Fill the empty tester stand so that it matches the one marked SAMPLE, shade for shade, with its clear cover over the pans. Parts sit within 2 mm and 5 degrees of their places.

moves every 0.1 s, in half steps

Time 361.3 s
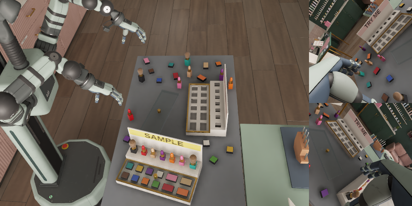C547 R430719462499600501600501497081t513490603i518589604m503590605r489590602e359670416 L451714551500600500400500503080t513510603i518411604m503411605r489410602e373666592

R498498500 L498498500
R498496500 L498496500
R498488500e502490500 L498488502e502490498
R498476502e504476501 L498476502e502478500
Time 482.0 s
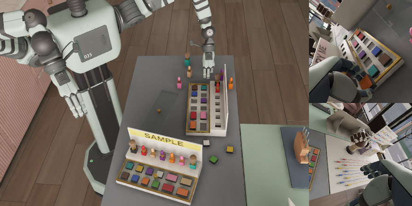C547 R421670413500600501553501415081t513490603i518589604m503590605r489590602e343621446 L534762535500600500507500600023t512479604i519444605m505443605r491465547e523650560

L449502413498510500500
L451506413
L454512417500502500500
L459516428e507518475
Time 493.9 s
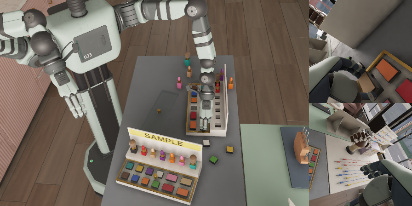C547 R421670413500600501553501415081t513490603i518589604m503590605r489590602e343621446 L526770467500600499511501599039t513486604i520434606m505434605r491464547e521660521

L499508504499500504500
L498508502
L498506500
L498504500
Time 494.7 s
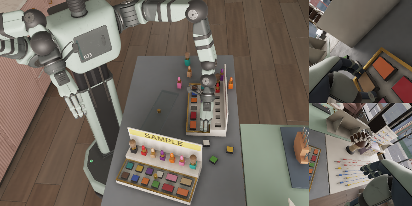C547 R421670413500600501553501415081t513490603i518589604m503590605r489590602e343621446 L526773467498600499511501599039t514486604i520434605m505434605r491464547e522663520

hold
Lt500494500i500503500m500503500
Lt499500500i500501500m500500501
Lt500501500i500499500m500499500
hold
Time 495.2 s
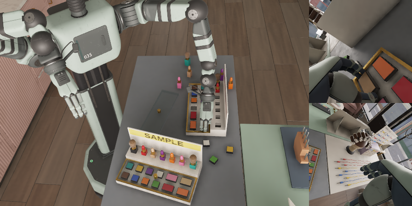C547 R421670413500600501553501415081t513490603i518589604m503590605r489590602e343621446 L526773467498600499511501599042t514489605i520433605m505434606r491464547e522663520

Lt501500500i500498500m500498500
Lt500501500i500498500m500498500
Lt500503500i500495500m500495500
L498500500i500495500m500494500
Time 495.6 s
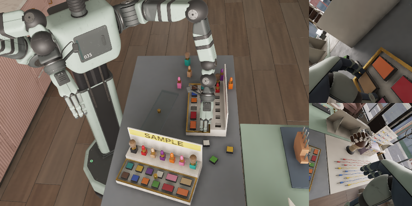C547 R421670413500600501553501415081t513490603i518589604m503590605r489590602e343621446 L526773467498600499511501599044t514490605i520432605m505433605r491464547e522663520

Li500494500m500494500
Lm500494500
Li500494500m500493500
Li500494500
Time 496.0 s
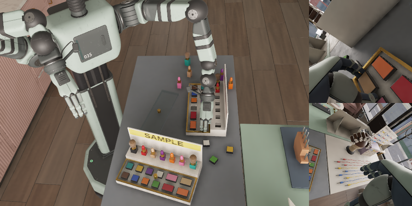C547 R421670413500600501553501415081t513490603i518589604m503590605r489590602e343621446 L526773467498600499511501599045t514489604i520432605m505432605r491464547e522663520

L498496498t500503500i500493500m500493501
L501492496m500493501
L499484496t501504500m500493501
L498478498t500502500i500493500
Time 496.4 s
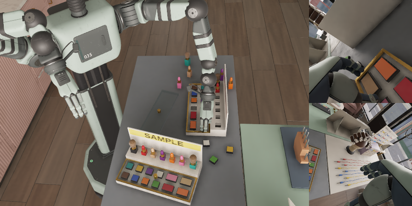C547 R421670413500600501553501415081t513490603i518589604m503590605r489590602e343621446 L526771467498600499511501599054t514492604i520426605m505425606r491464547e522662521

L498472498i500500499m501500500r500501502
L499462496500498500500t499499500i500504500m500504500r500501504
L498458484500496498500i500505500r500502505
L500456466500494498500t499499500m500504500r500502505
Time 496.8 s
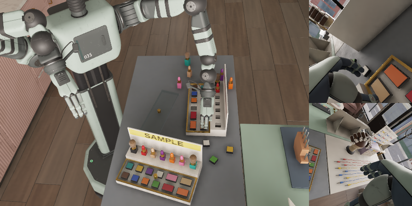C547 R421670413500600501553501415081t513490603i518589604m503590605r489590602e343621446 L526763464499600499509501600050t513492604i519429605m505428606r492466551e520655521

L501468444500494500500r500501505
L503490428500494498500
L501514428500494498500
L499532445500494498500
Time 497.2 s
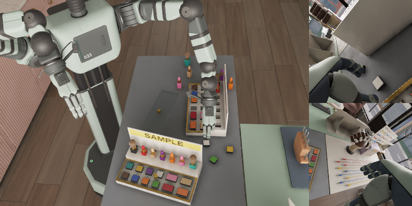C547 R421670412500600501553501415081t513490603i518589604m503590605r489590602e343621446 L527763449500600500504500600049t513492604i519429605m506430606r492466555e517656513

L500538468500496498500r500500501
L500534486500496498500
L498524498
L498510502
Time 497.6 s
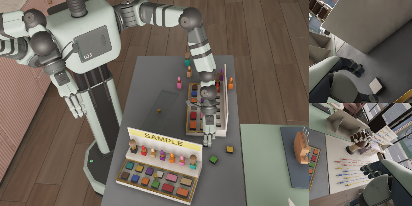C547 R421670413500600501553501415081t513490603i518589604m503590605r489590602e343621446 L527770446501600500502500600049t513492604i519429605m506430606r492467556e515664508

hold
hold
L500510502t500497500i500503500m500504500
L500524502t500495500i500505500m500506500
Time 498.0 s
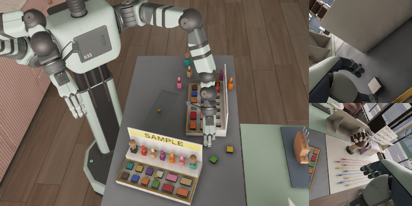C547 R421670413500600501553501415081t513490603i518589604m503590605r489590602e343621446 L527771446501600500502500600046t513490604i519431605m506432606r492467556e515665508

L498528502498502500500
L498526502t500499500i501500500m500501499
L500522502500500500500t500495500i500503500m500503499r500500499
L498514502t499500500i500501500m500501500r500499500
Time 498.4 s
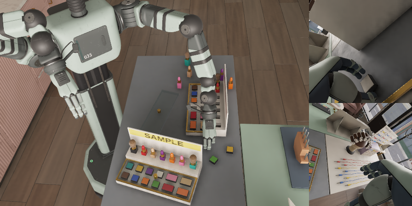C547 R421670413500600501553501415081t513490603i518589604m503590605r489590602e343621446 L527777446501600500503500600038t513486605i520434605m506436605r492466555e515671507

L498504502t500499500
Lt499500500i500501500
L500498502t500499500
Lr500501500
Lt500498500i500502500m500502500
Lt500495500i500505500m500506500
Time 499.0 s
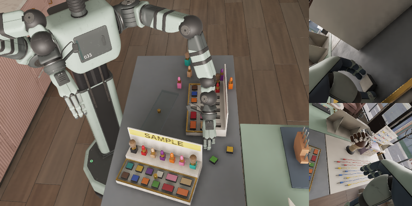C547 R421670413500600501553501415081t513490603i518589604m503590605r489590602e343621446 L527778446501600500503500600036t513485605i520436605m506436605r492466556e515671506

Li500505500
Lt500495500i500505500m500506500
Lt500495500i500505500
Lt500499500i500501500m500501500
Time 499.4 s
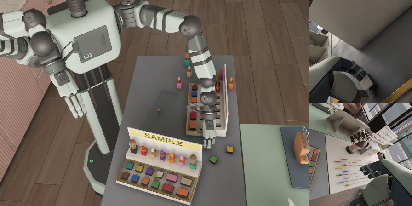C547 R421670413500600501553501415081t513490603i518589604m503590605r489590602e343621446 L527777446501600500503500600025t513481605i520442606m506442606r492467555e515671506

Lt500496499i500502499m500503499r500500499
Lt500491498i500503499m499505498r500500498
Lt501489497i500505499m499506498r500500497
L498486502
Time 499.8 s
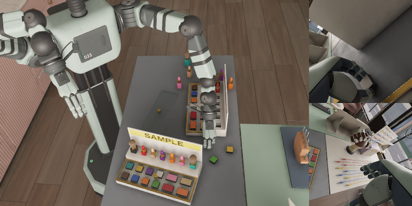C547 R421670413500600501553501415081t513490603i518589604m503590605r489590602e343621446 L527777446501600500503500600024t513479604i520442605m505443605r492467553e515671506

L498470502t501489498i499506499m500507498r500500498
L499454508500502500500r500500498
L498442516r500500498e507452523
L499434536500502500500m500506498r500500498
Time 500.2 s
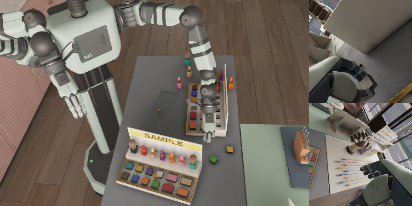C547 R421670412500600501553501415081t513490603i518589604m503590605r489590602e343621446 L527767448501600500504500600023t513480605i520443605m505444605r492467551e516663509

L500434559500504500500
L501448581500504500500t500488497r500499498
L501464597500504500500
L503484603500504502500
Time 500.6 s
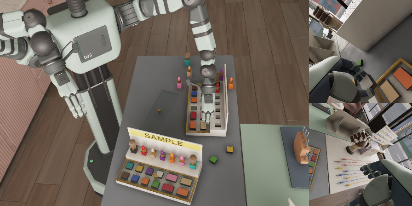C547 R421670413500600501553501415081t513490603i518589604m503590605r489590602e343621446 L527757466501600499507501600023t513480605i520443605m505444605r492466549e519650523

L503498603500504502500r500499498
L501514601502504500500
L502526595
L500538579500502500500
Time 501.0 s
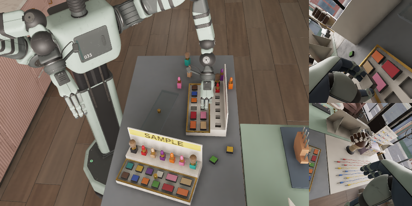C547 R421670413500600501553501415081t513490603i518589604m503590605r489590602e343621446 L528761488500600500509500600023t512480605i520443605m505444605r491465547e523649537

L498544558500504500500
L502542534
L500534516
L497520506
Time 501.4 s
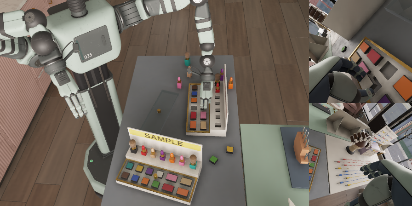C547 R422670413500600501553501415081t513490603i518589604m503590605r489590602e343621446 L529770494500600500511500599023t512480605i520443605m505444605r492465547e525656540

hold
hold
hold
hold
hold
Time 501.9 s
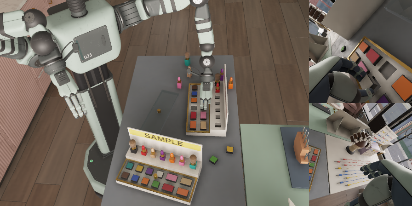C547 R421670413500600501553501415081t513490603i518589604m503590605r489590602e343621446 L528770494500600500511500599023t512480605i520443605m505444605r492465547e526657540

hold
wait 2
L498502500498504502500
L498508500
L500510502500502502500
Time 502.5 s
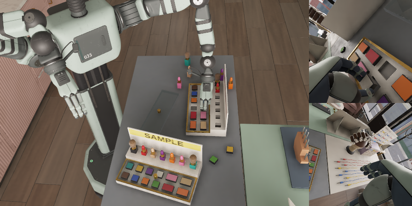C547 R421670413500600501553501415081t513490603i518589604m503590605r489590602e343621446 L528771494499600499512501599023t512480605i520443605m505444605r492465547e526659540

L498506502
L498504500
L498504500
L498504502
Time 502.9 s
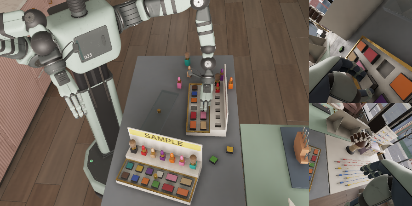C547 R421670413500600501553501415081t513490603i518589604m503590605r489590602e343621446 L528773494499600499513501599023t512480605i520443605m505444605r492465547e526660539

L498504502
hold
hold
Lt501491498i500504499m500504498r500499500
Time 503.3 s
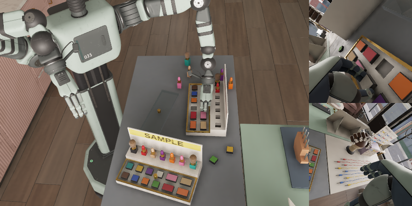C547 R421670413500600501553501415081t513490603i518589604m503590605r489590602e343621446 L529773494499600499513501599023t512480605i520443605m505444605r492465547e526661539

Lt500497500i500501500m500502500
Lt500501500i500499500m500499500r500501500
Lr500501500
Lt500501500i500499500m500499500
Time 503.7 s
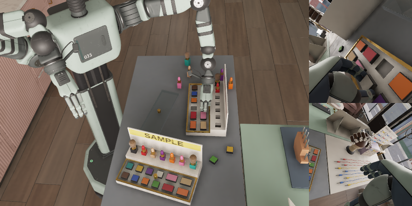C547 R421670413500600501553501415081t513490603i518589604m503590605r489590602e343621446 L528773494499600499513501599026t512481605i520442605m506443605r492465547e526661539

Li500499500m500499500
Lt500503500i500497500m500496500
Lt500504500i500496500m500495500
Lt500505500m500495500
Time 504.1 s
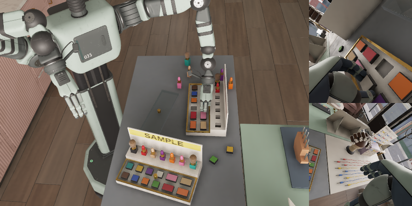C547 R421670413500600501553501415081t513490603i518589604m503590605r489590602e343621446 L528773494499600499513501599031t512484605i520439605m505441605r492465547e526661539

Lm500495500
L498498500t500501500m500495501
L498494500m500495501
L498488500m500495501
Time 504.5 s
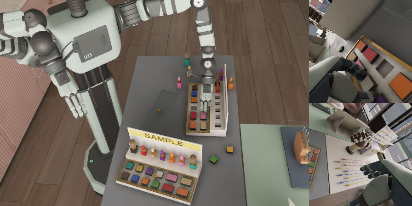C547 R421670413500600501553501415081t513490603i518589604m503590605r489590602e343621446 L528773494499600499513501599035t512485605i520438605m505438605r492465547e526660539

L498482500e499488510
L498474500t500499500e498484514
L498464502500496502500m500499500e494472511
L497452504501490506500m500501500r500500502e490462511
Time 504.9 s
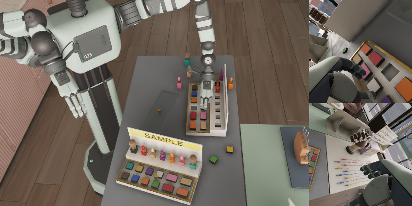C547 R421670413500600501553501415081t513490603i518589604m503590605r489590602e343621446 L528766494497600499510501599035t512485605i520438605m505435605r492465547e526656542

L500436502501486508500m500502500r500501504
L502422502501482510500t500499500r500501506
L509412511500480512500
L516404518500478514500m500501500r500500504
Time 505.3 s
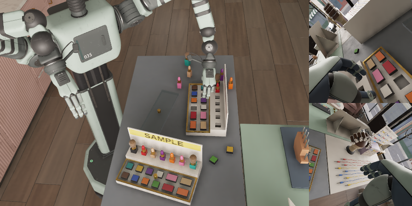C547 R421670413500600501553501415081t513490603i518589604m503590605r489590602e343621446 L530749495489599498496501600034t513484605i520438605m505437605r492466553e521642548

L528406530500476514500r500500503
L541414542498476514500
L551428553498476514500e472466527
L558444562498478514500e482478502
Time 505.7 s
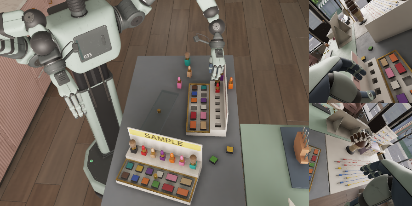C547 R421670413500600501553501415081t513490603i518589604m503590605r489590602e343621446 L540731505479598494477501597033t513484605i520438605m505438605r492466555e513630556

L566458567496478514500e498496498
L569472570496476514500e512516504
L571490574496476514500e524536515
L569508576494478513500e529554538
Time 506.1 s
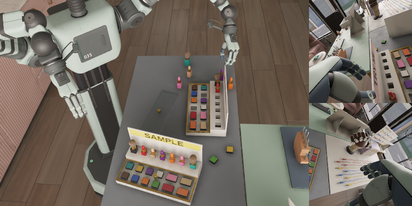C547 R421670413500600501553501415081t513490603i518589604m503590605r489590602e343621446 L556726520470594486460501592033t513484605i520438605m505438605r492466555e514633558

L564534569492476513500
L551560555492476513500
L532580534494476511500
L512592516495478509500
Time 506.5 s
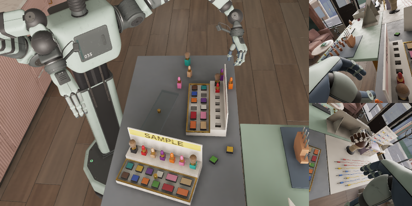C547 R422670413500600501553501415081t513490603i518589604m503590605r489590602e343621446 L566741530464590476444500583033t513484605i520438605m505438605r492466555e521650569

L501586504493480509500
L498574502493482507500
L497554504496486503500
L496540503497490504500
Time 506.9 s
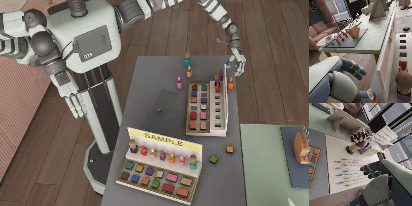C547 R421670413500600501553501415081t513490603i518589604m503590605r489590602e343621446 L566756530462587467435500576033t513484605i520438605m505438605r492466555e523665574

L498520502
L498504500500498500500
hold
hold
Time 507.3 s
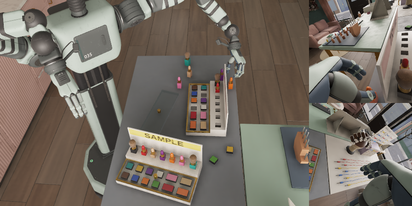C547 R421670413500600501553501415081t513490603i518589604m503590605r489590602e343621446 L566758530462586467433500575033t513484605i520438605m505438605r492466555e523667575

hold
L496498501
hold
L494498501
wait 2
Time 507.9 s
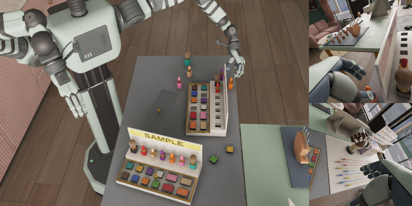C547 R421670413500600501553501415081t513490603i518589604m503590605r489590602e343621446 L565758530462586467434500575033t513484605i520438605m505438605r492466555e523667575

hold
L498510500t500496500i500504500m500504500
L500522502500498498500t500495499i500502499m500502499
L497530504t500498500i500501500m500501500
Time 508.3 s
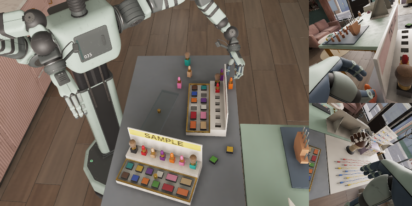C547 R421670413500600501553501415081t513490603i518589604m503590605r489590602e343621446 L566762530463587466433500574027t513480604i520440605m505440605r492466555e523669576

L498532502t500498500i500501500m500501500
L498530500t500495499i500503500m500503500r500500499
L498524502t500499500i500502500m500502500r500500501
L496516501r500500501
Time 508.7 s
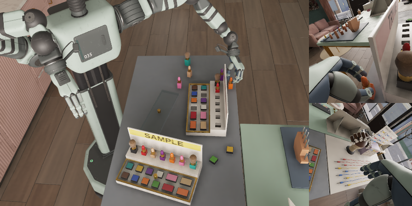C547 R422670413500600501553501415081t513490603i518589604m503590605r489590602e343621446 L566768531463587466433500574023t513478604i520442605m505442605r492466555e521677580

L496508501500500500500m500499500r500500501
hold
L498498500t500501500
hold
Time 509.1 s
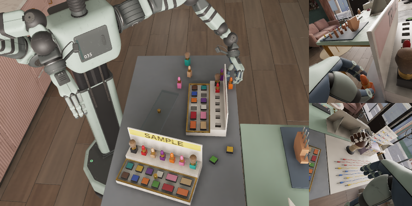C547 R421670413500600501553501415081t513490603i518589604m503590605r489590602e343621446 L566769530463586466433500574025t512480604i520442605m505441605r492466556e520679582

L496498501
Lt500498500i500501500m500501500
Lt500495500i500504500m500505500
Lm500508500
Lt500495500i500505500m500505500
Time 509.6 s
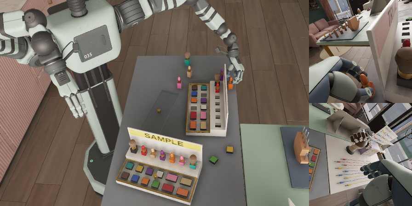C547 R421670413500600501553501415081t513490603i518589604m503590605r489590602e343621446 L566770530463587466433500574018t512476604i520445605m505445605r492466556e520679583

Lt500496500i500505500m500505500
Lt500496500i500505500m500504500
Lt500499500i500500499m500501500
Lt500495498i500501499m500502498r500500499
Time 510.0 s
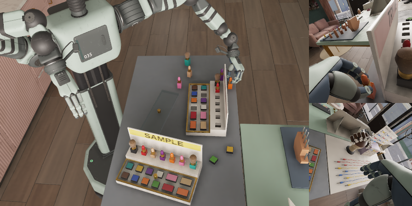C547 R421670413500600501553501415081t513490603i518589604m503590605r489590602e343621446 L566769530463587466433500574012t513474605i520449605m505449606r492466556e520679582

Lt501491497i499502499m500503498r500500497
Lt501489496i499504499m500504498
Li499505499
Lt501492498m499505499r500500498
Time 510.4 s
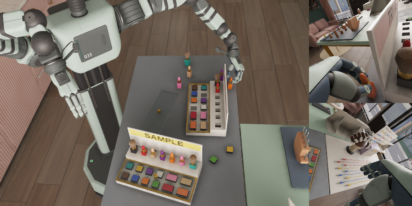C547 R421670413500600501553501415081t513490603i518589604m503590605r489590602e343621446 L566770530463587466433500574010t513471604i520448605m506449604r492466553e520679582

Li499506498r500500498
Lr500500498
L498492502t501491497r500500498e502494498
Re502500498 L498478502e508476487
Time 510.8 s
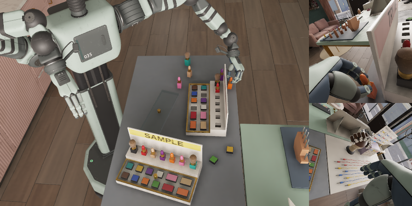C547 R421670413500600501553501415081t513490603i518589604m503590605r489590602e343620446 L566769531463587467433500574010t513472604i519449605m505451605r492466551e520679582

L498460500t501490497r500500498
L496440497
L494426499r500499498
L496408501
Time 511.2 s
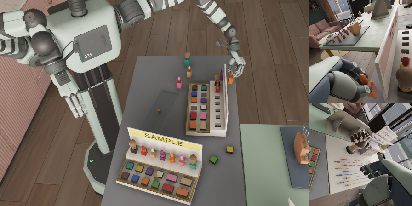C547 R422670413500600501553501415081t513490603i518589604m503590605r489590602e343621445 L566757530463587466433500574009t513472604i519449605m505450605r492466549e523666575

L496400503500496500500
L496392503500488500500e487408462
L494392501500478500500t500491497r500499499e480404453
L494390499500470498500e465398457
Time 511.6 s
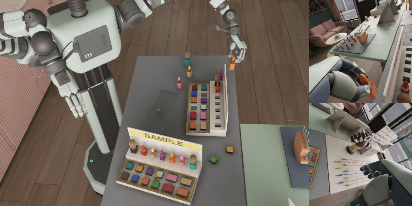C547 R422670413500600501553501415081t513490603i518589604m503590605r489590602e343621446 L566735530467587463426500567009t513472604i519449605m505450605r492465548e519645567

L492390497500466498500
L489390494500464498500
L487392488502464498500
L483396478502464498500
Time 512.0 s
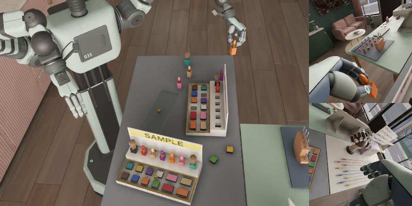C547 R421670413500600501553501415081t513490603i518589604m503590605r489590602e343621446 L565711529480588456411502545009t512472604i519449605m505450605r492464547e506623559

L477402463502462498500
L467416443502462498500
L460438424502464498500
L453470411502464500500
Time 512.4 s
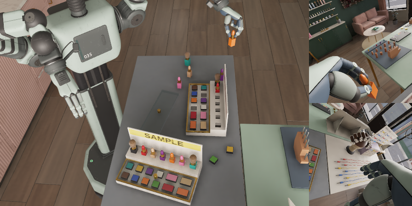C547 R421670413500600501553501415081t513490603i518589604m503590605r489590602e343621446 L559693517494589454402502517009t512472604i519449605m505450605r492464547e485608542

L452500409502464500500
L453528411502464498500
L458550420502464498500
L463570433500464498500
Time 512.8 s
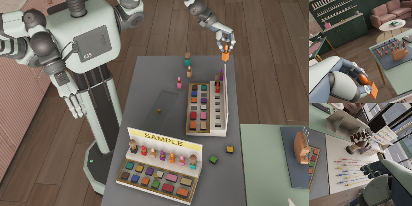C547 R421670412500600501553501415081t513490603i518589604m503590605r489590602e343621446 L549698497507589456401503490009t512472604i519449605m505450605r492464547e469610516

L469584445500462500500e471556401
L477594459502462500500e496554427
L484598470502462500500e518558438
L489602478502462498500e538564444
